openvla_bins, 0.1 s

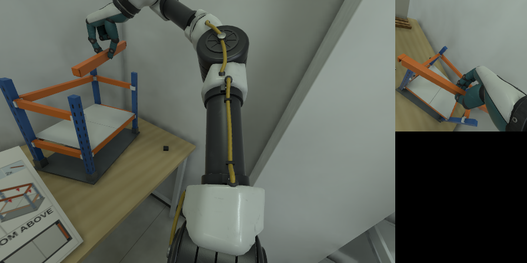R -287 -245 495, -25 74 63, -97 -22 -12, 9, tips 14 34 124, 25 57 126, 6 58 125, -10 41 58, -21 39 54. Base. Head -76 29. Camera 555, 20 -83 -53

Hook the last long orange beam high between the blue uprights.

126 132 138 127 134 132 0 128 128 128 128 128 128 128 128 128 128 128 128 128 128 128 128 128 128 128 128
